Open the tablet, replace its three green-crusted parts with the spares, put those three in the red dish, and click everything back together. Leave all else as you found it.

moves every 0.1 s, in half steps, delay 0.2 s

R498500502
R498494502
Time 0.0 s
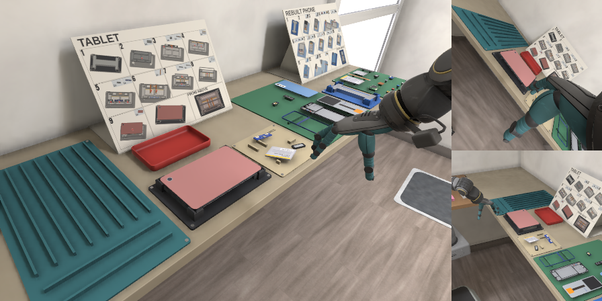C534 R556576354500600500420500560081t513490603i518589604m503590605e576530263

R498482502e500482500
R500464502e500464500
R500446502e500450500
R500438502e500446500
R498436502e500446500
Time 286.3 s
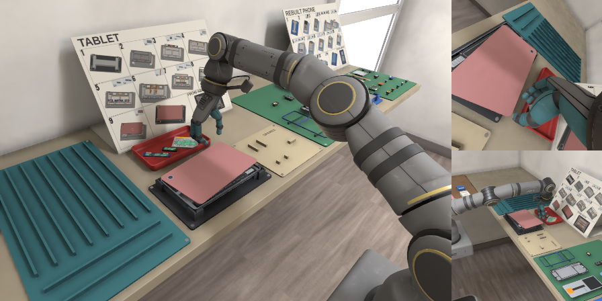C534 R496599410528595515417532455032t513517604i518562605m504562605e553548357

R508510502500570500500
R506510502500562500500
R504510500500542500500
R504510498
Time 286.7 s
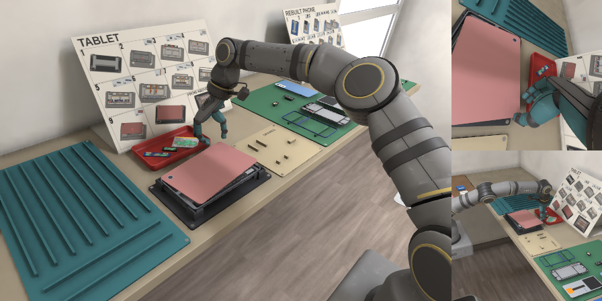C534 R498600410532595503406533492032t513517604i518562605m504562605e560541357

R506506496
R508502494
R510500492
R510500492
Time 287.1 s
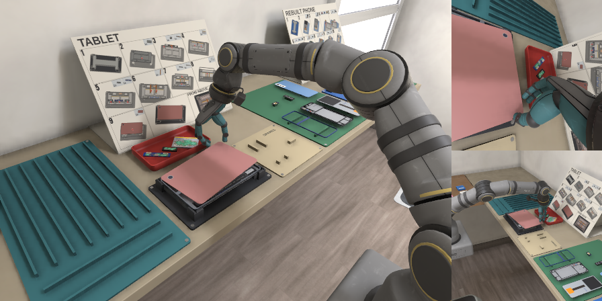C534 R499602410533594500406533501032t513517604i518562605m504562605e561539356

R512500493
R512500493
R512498491
R510498490
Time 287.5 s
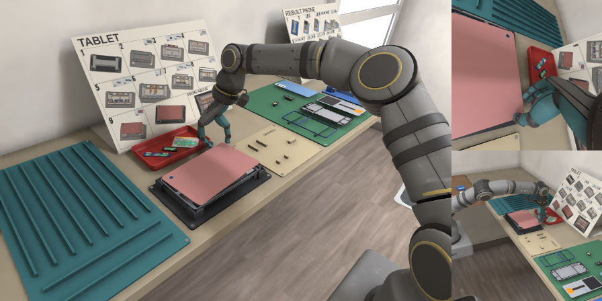C534 R500602409533595500405533501032t513517604i518562605m504562605e563538355

R512498493
R512500493
hold
hold
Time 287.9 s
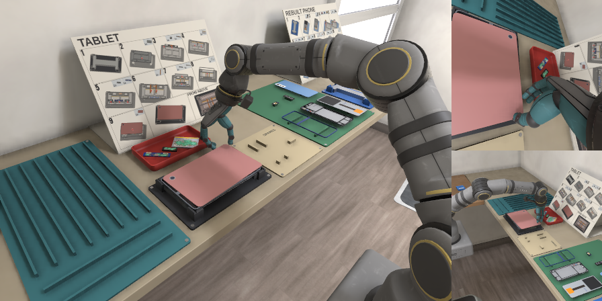C534 R503601407533595500405533501032t513517604i518562605m504562605e566535354

R498496502
R496492506
R496488506
R498484504
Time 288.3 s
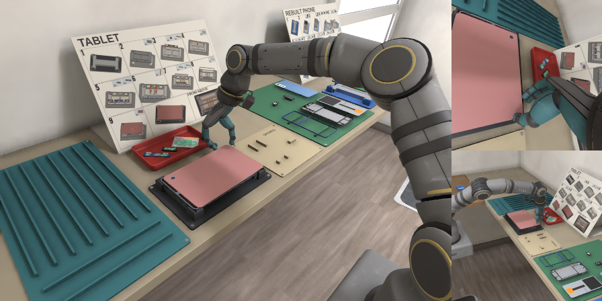C534 R503601407533595500405533501032t513517604i518562605m504562605e566535354

R498482500
R500480500
hold
hold
